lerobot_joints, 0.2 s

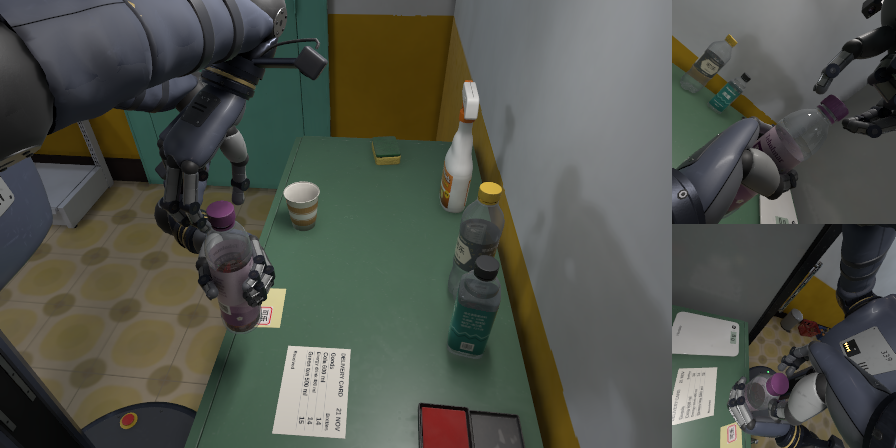R joints 117 -10 -105 73 -45 115 22, 399 56 1173, 0 1 -100, -55 -84 0, 43, tips 15 18 124, 24 76 125, 6 76 125, -10 40 66, -21 39 60. L joints 41 56 -90 132 117 42 15, 404 25 1061, 21 -98 0, -98 -21 -5, 30, tips 16 -25 123, 21 -70 124, 4 -68 123, -12 -71 122, -27 -74 109. Torso joints 764. Camera 594 -354 1506, -10 76 -65, 99 11 -2
{"right_j1.pos": 117.0, "right_j2.pos": -10.4, "right_j3.pos": -104.5, "right_j4.pos": 72.7, "right_j5.pos": -45.1, "right_j6.pos": 115.4, "right_j7.pos": 22.1, "right_grip.pos": 45, "right_thumb_x.pos": 15.1, "right_thumb_y.pos": 17.7, "right_thumb_z.pos": 124.1, "right_index_x.pos": 24.0, "right_index_y.pos": 75.7, "right_index_z.pos": 125.1, "right_middle_x.pos": 5.7, "right_middle_y.pos": 76.3, "right_middle_z.pos": 124.9, "right_ring_x.pos": -9.9, "right_ring_y.pos": 40.0, "right_ring_z.pos": 66.1, "right_little_x.pos": -21.5, "right_little_y.pos": 39.3, "right_little_z.pos": 59.8, "left_j1.pos": 40.7, "left_j2.pos": 56.4, "left_j3.pos": -90.0, "left_j4.pos": 132.3, "left_j5.pos": 116.7, "left_j6.pos": 41.6, "left_j7.pos": 15.5, "left_grip.pos": 31, "left_thumb_x.pos": 16.1, "left_thumb_y.pos": -24.6, "left_thumb_z.pos": 123.0, "left_index_x.pos": 20.9, "left_index_y.pos": -70.5, "left_index_z.pos": 124.0, "left_middle_x.pos": 4.2, "left_middle_y.pos": -68.1, "left_middle_z.pos": 123.5, "left_ring_x.pos": -12.4, "left_ring_y.pos": -70.8, "left_ring_z.pos": 121.5, "left_little_x.pos": -27.2, "left_little_y.pos": -73.9, "left_little_z.pos": 108.6, "t1.pos": 764.4}

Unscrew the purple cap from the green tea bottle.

{"right_j1.pos": 111.2, "right_j2.pos": -6.3, "right_j3.pos": -99.8, "right_j4.pos": 70.1, "right_j5.pos": -40.6, "right_j6.pos": 113.5, "right_j7.pos": 45.4, "right_grip.pos": 45, "right_thumb_x.pos": 14.4, "right_thumb_y.pos": 17.6, "right_thumb_z.pos": 124.1, "right_index_x.pos": 24.1, "right_index_y.pos": 76.3, "right_index_z.pos": 125.6, "right_middle_x.pos": 5.8, "right_middle_y.pos": 76.1, "right_middle_z.pos": 124.9, "right_ring_x.pos": -9.9, "right_ring_y.pos": 39.9, "right_ring_z.pos": 66.0, "right_little_x.pos": -20.8, "right_little_y.pos": 39.4, "right_little_z.pos": 59.1, "left_j1.pos": 40.9, "left_j2.pos": 56.5, "left_j3.pos": -90.1, "left_j4.pos": 132.5, "left_j5.pos": 117.2, "left_j6.pos": 41.5, "left_j7.pos": 15.0, "left_grip.pos": 16, "left_thumb_x.pos": 16.3, "left_thumb_y.pos": -42.4, "left_thumb_z.pos": 119.1, "left_index_x.pos": 21.0, "left_index_y.pos": -62.2, "left_index_z.pos": 122.9, "left_middle_x.pos": 4.2, "left_middle_y.pos": -67.9, "left_middle_z.pos": 123.4, "left_ring_x.pos": -12.4, "left_ring_y.pos": -70.8, "left_ring_z.pos": 121.6, "left_little_x.pos": -26.4, "left_little_y.pos": -69.0, "left_little_z.pos": 108.6, "t1.pos": 764.5}
